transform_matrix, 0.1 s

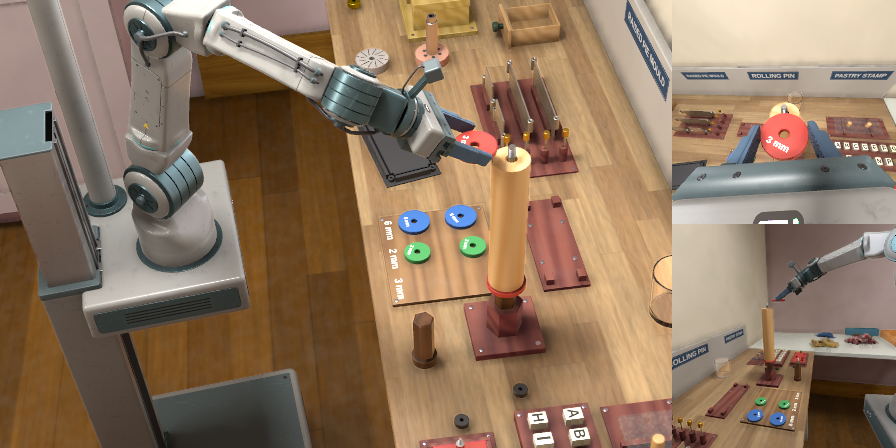R 545 -311 458, 80 4 -60, 5 -100 -1, 65. Base. Camera 189 -1505 1520, 8 71 -70, 98 -19 -8
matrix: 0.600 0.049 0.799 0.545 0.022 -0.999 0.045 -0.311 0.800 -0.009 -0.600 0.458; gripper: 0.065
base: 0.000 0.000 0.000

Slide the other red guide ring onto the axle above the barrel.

matrix: 0.599 0.039 0.800 0.548 0.023 -0.999 0.031 -0.313 0.800 0.000 -0.600 0.459; gripper: 0.055
